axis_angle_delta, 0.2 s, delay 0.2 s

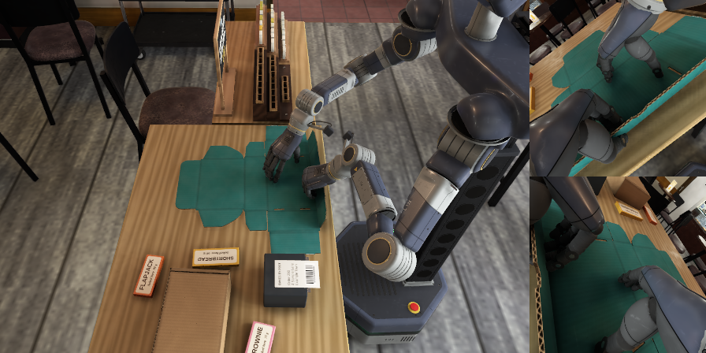R 444 -76 815, 2 2 -100, 70 72 2, 96, tips 16 -10 123, 21 106 124, 4 107 125, -13 107 122, -28 104 102. L 357 10 824, -9 -16 -98, -98 20 6, 0, tips 16 -35 122, 21 -50 125, 4 -48 125, -12 -45 120, -27 -49 109. Base. Camera 547 828 1843, -2 -65 -76, -100 3 0

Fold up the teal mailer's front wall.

right position: 3.3 1.1 1.5; rotation: 0.25 0.44 0.87 8.1; thumb: 0.0 -0.2 0.0; middle: 0.0 -0.1 0.0; ring: 0.0 0.0 0.0
left position: -0.4 0.0 -0.3; rotation: -0.01 0.99 -0.16 0.9; thumb: 0.1 -2.7 -1.2; index: -0.3 2.3 -1.3; middle: 0.2 1.9 -1.3; ring: 0.0 0.3 -0.2; little: 0.0 -0.1 0.0
base: 0.0 0.0 0.0
